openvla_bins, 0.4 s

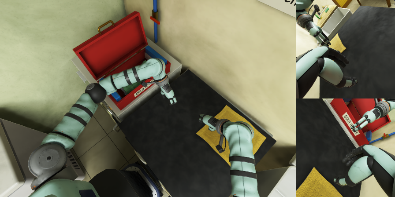R 274 126 719, 18 35 92, -63 -67 38, 38, tips 12 14 105, 18 64 105, 4 65 105. L 100 8 788, 7 43 90, -68 -64 36, 38, tips 12 -14 104, 18 -65 105, 3 -65 105. Base. Camera 1693, -7 -43 -90

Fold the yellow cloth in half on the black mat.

130 138 151 125 133 157 121 128 128 128 128 128 128 128 128 128 128 128 128 128 128 128 118 128 128 128 128 128 128 128 128 128 128 128 128
